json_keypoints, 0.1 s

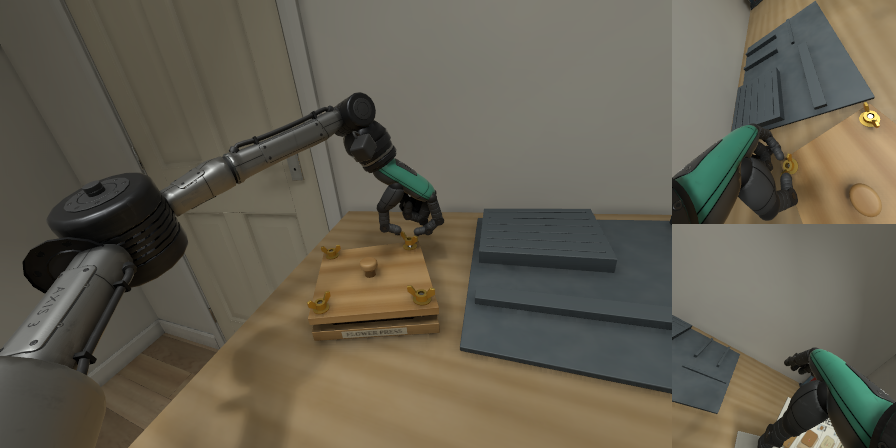R 449 -341 338, 43 0 -90, 90 0 43, 96, tips 15 -12 123, 21 106 124, 4 106 125, -13 107 122, -28 104 102. L 635 289 67, -12 17 -98, -55 81 21, 11, tips 17 -29 106, 18 -64 107, 6 -45 64, -10 -42 58, -22 -41 53. Base. Head 39 11. Camera 217 59 333, 67 62 -42, 60 -78 -20
{"right": {"points": [398.1, -340.6, 446.7, 396.7, -340.8, 313.4, 501.7, -341.1, 362.8], "thumb": [15.0, -12.1, 123.1], "index": [21.1, 105.7, 124.2], "middle": [4.0, 106.3, 125.3], "ring": [-12.5, 106.7, 121.6], "little": [-28.1, 104.4, 102.2]}, "left": {"points": [648.8, 268.0, 183.9, 626.7, 301.2, 69.8, 643.3, 276.4, 63.4], "thumb": [17.2, -28.8, 106.3], "index": [17.8, -64.2, 107.4], "middle": [6.3, -44.6, 64.3], "ring": [-10.2, -42.3, 57.7], "little": [-21.7, -41.0, 52.6]}, "base": [0.0, 0.0, 0.000], "head": [0.680, 0.193]}

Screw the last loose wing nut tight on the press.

{"right": {"points": [398.5, -340.8, 446.5, 397.1, -341.0, 313.2, 502.0, -341.4, 362.6], "thumb": [14.9, -12.0, 123.1]}, "left": {"points": [655.4, 278.4, 193.0, 620.1, 294.3, 78.4, 646.2, 282.3, 72.5], "thumb": [17.3, -28.8, 106.5], "index": [17.9, -64.0, 107.3], "middle": [6.3, -44.1, 69.8], "ring": [-10.3, -42.3, 59.7], "little": [-21.6, -41.0, 54.6]}, "base": [0.1, 0.1, 0.000], "head": [0.679, 0.193]}
